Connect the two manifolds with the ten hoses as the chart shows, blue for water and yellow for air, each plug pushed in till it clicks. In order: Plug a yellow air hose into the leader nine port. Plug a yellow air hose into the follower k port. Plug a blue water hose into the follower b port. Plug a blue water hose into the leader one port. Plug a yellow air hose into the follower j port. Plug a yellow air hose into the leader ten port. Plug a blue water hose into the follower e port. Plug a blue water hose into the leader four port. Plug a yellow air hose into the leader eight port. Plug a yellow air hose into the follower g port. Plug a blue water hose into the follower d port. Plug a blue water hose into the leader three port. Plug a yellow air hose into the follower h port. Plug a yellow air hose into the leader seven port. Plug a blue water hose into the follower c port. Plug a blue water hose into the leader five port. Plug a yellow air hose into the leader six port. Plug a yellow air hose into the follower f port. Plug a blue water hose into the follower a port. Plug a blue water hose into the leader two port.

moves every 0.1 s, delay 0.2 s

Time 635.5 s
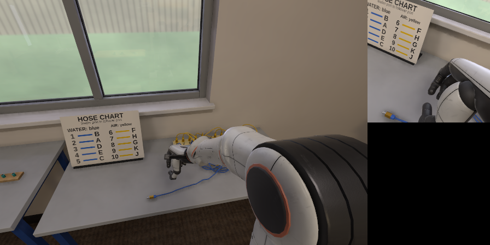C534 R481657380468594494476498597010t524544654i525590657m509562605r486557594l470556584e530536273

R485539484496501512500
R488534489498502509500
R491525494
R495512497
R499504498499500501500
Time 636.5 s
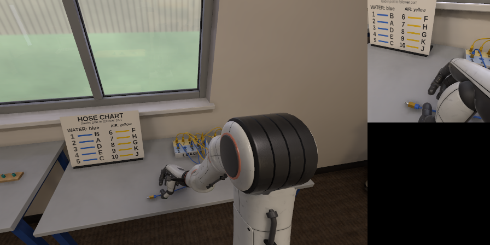C534 R470678371448585488478500598010t524544654i525590657m509562605r486557594l470556584e526540291

R487520497
R488520497500499500500
R490517497
R491513497
R495510498
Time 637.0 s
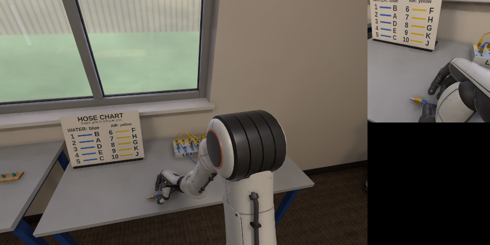C534 R465688369449585487476501597010t524544654i525590657m509562605r486557594l470556584e522544299

R498509499
R500505499
hold
hold
hold
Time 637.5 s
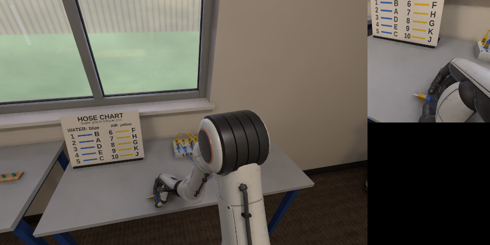C534 R462692369448585487476500597010t524544654i525590657m509562605r486557594l470556584e519547304

R500499501
R499499501
hold
R500499500
hold
hold
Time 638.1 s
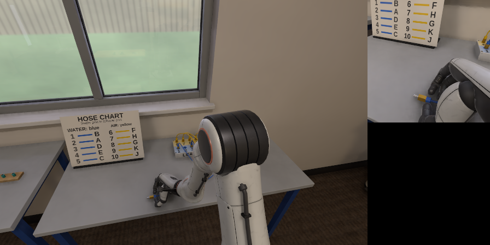C534 R462692369448585487476500597010t524544654i525590657m509562605r486557594l470556584e519547304

Rt500502500i500497500
Rt500504500i501495500
Rt500504500
Rt500503500i501495500
Rt500503500i500495500
Ri500495500
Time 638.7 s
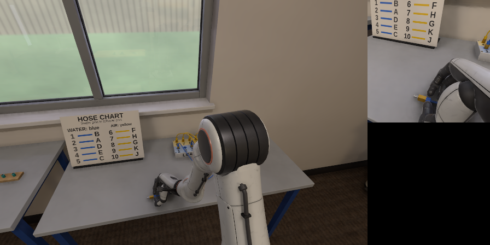C534 R462692369448585487476500597004t525548655i526585657m509562605r486557594l470556584e519547304

Rt500503500i500495500
Rt500504500i501495500
Rt500502499i500497499
Rt501508495i502491494m500500497r500500497l500500498
Rt502515491i503485490m500499495r500500496l500500496
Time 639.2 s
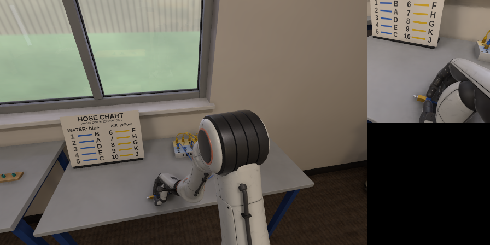C534 R462692369448585487476500597000t524551655i526579658m509561605r486557594l470556584e519547304

Rt502517491i503485490r500500496l501501496
Rt502512494i502489494m500500495r500500496l501501496
R501496499t501509496i501492496m500500495r500500496l501501497
R501492499m500500496r500501496l500501497
R501489500m500500496r500501496l500501497
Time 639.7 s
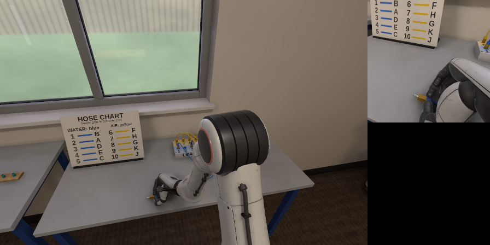C534 R462692369448585487476500597000t525551655i526578656m509561598r486557588l470557579e519547304

R500488500m500500496r499501496l500501497
R500484499m500500496r499501496l500501497
R501480499m500501497r499501497l500501497
R501480499t502510495i502491495m500502498r500502497
R500482500t502512494i502489494m500502498
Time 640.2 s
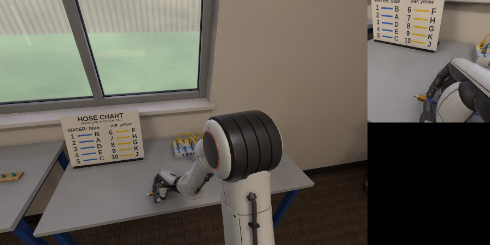C534 R462686369448585487477500597000t524551655i526579656m509561592r486558582l469559575e521544299

R500489500t502515493i503487493m500502498r500502499
Rt502517491i503486491
Rt502515492i503487492r499501499
Rt501510495i501491495m500501499r499501498l500501499
Rt501508496i501493496m500500499
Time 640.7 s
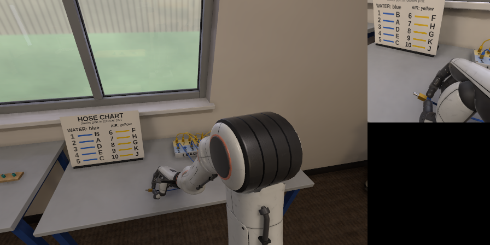C534 R462679369449585487477500597000t525552654i527578656m509564589r486561580l469559573e523541292

Ri500493496r500501499
hold
R501503500
R501516501
R500527501
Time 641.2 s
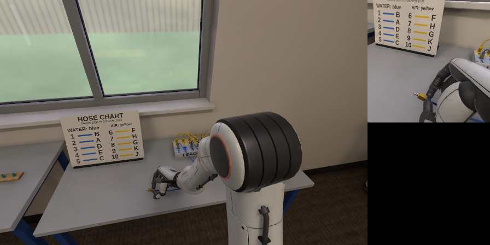C534 R462680369448585487476500597000t525552654i526578656m509564588r486561578l468560571e523541293

R500528500t501509495i501491495m500500501r500500501l501499501
R501520499t502512494i502489494
R501509499501500500500t502514493i503487493
Rt502516492i503486492
Rt502517491i503485491
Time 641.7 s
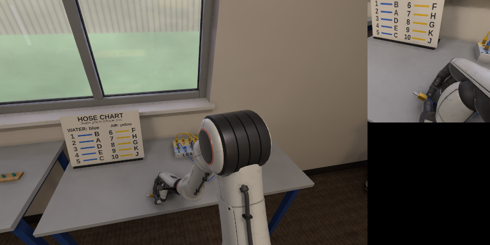C534 R462692370448585487476501597000t525552654i526578656m509564589r486561580l469559572e520547303

Rt501513493i501488493m500500499r500501499l500501499
Rt501508496i498492496r500501498
Rt501505497i497495497r500500499
Rt501501500i503499500m500500501r500499501l500499501
Rt501499500i504500500
